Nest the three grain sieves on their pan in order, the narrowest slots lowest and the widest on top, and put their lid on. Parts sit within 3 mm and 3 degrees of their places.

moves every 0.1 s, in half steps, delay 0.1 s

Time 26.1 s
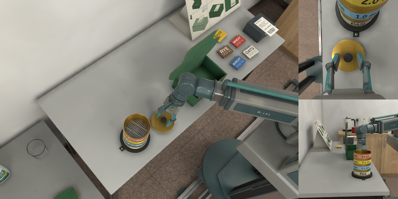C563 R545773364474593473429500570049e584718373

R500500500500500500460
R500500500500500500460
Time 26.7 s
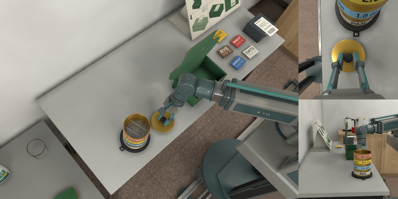C563 R545773364474593473429500570025e584718373

hold
hold
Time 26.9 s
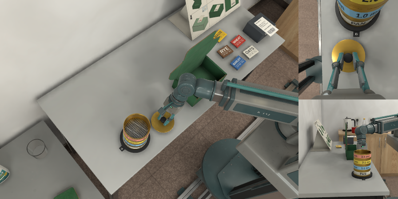C563 R545773364474593473429500570024e584718373

R500476500
R500450500501502498500
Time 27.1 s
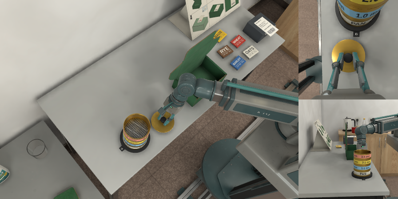C563 R545773364474593473429500570024e584718373

R500416500501508498500
R500390500501516498500
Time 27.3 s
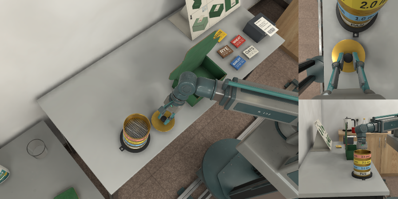C563 R545769364474593474429500570024e584716373

R496374499501524498500
R493366497501530498500
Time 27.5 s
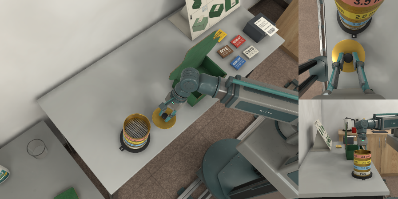C563 R545760364474593476432500573024e584710372

R483366489501534498500
R471368482500536500500
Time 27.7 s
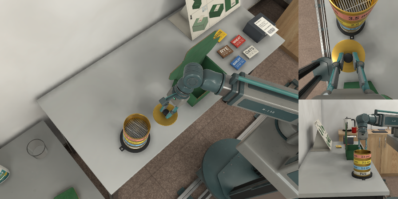C563 R544749364472594478438500579024e584701371

R449384467500538500500
R426404451499538502500
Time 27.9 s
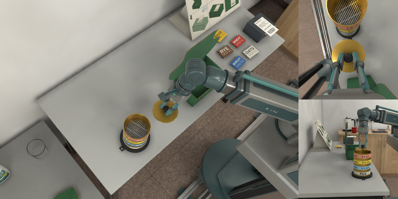C563 R542739362470594481446500584024e584693369

R406434438499538502500
R395458429499538502500
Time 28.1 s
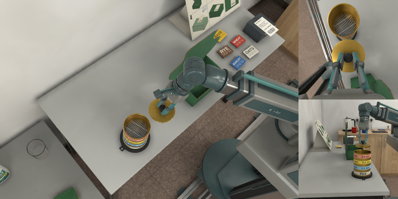C563 R536732359468594485456500590024e580686365

R392484427499534502500
R397502430498530503500
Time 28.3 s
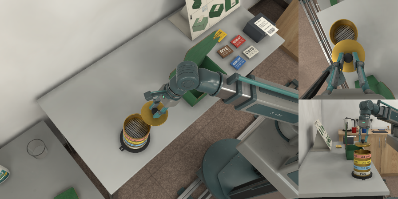C563 R528729353467594488465500594024e573682360

R417520444499520502500
R442530461499512502500
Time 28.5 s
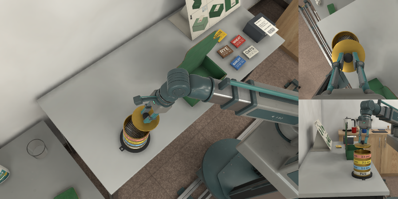C563 R520729347466593490473500596024e565682354

R469526478500506503500
hold
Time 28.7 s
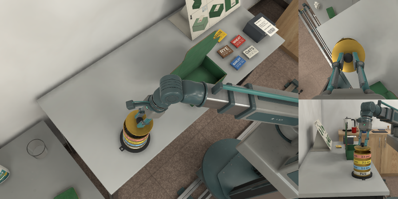C563 R515731344465593491476500597024e560683350

hold
R498500499500500500500
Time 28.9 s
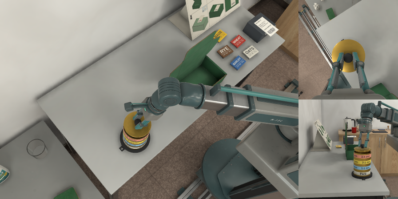C563 R514733344464593492477500597024e559685349

hold
hold
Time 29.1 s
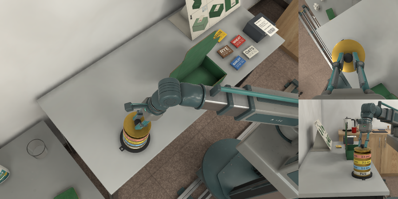C563 R514733344464593492477500597024e559685349

R502506501
R502514501
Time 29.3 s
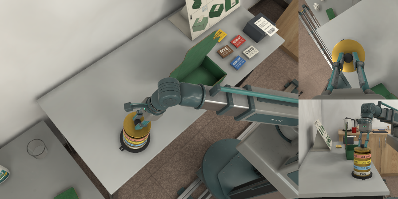C563 R514733344464593491476500597024e559685349

R502520501
R500522500
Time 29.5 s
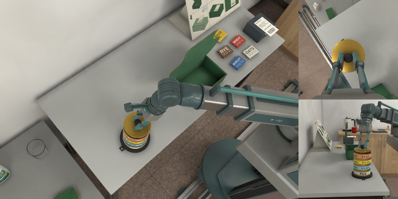C563 R514734344464593491476500597024e559686349

R500518500
R500514500
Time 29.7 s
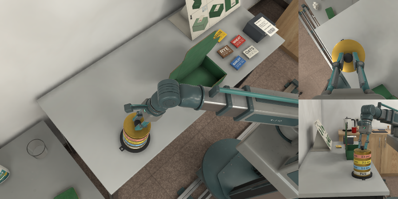C563 R514736344464593491476500597024e559687349

R500510500
R500506500500500500526
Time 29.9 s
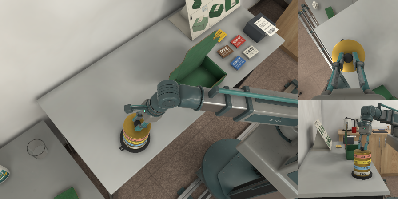C563 R514737344464593491476500597024e559688349

hold
hold
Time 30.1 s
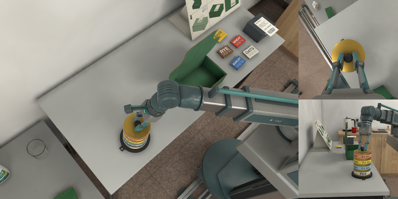C563 R514737344464593491476500597025e559689349

hold
hold
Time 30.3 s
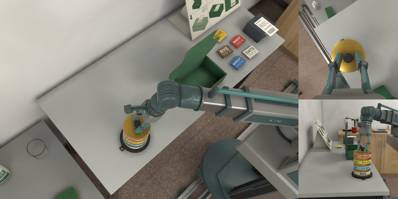C563 R514737344464593491476500597045e559689349

hold
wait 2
R502480501500500500508
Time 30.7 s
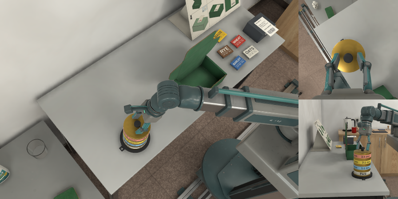C563 R514737344464593491476500597050e559689349

R504458501500500500524
R515428504
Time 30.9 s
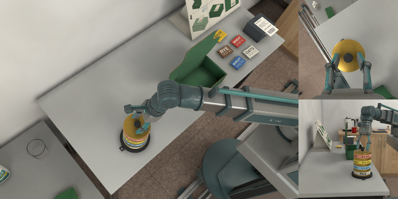C563 R514736344464593491476500597051e559689349

R523408506500500500536
R537400509
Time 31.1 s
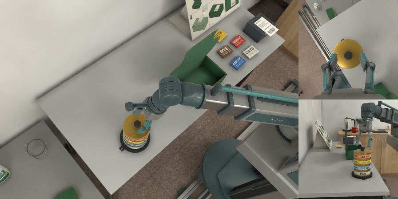C563 R515730344464593491476500597069e560685349

R544402509500500500520
R544420509
